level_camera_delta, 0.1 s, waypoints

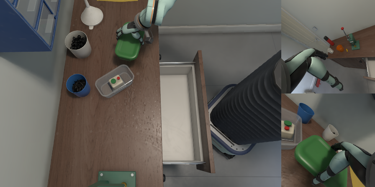R -68 686 465, 1 100 0, -97 1 25, 81, tips 14 -13 102, 17 94 101, 3 93 105. L 289 279 -50, 1 100 0, 71 0 70, 81, tips 13 10 103, 18 -89 104, 3 -90 105. Camera 1590, -3 95 31, 100 4 0

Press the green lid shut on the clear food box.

R470500445500531501498t496536502i499469505m502473501 L500500500500500500500
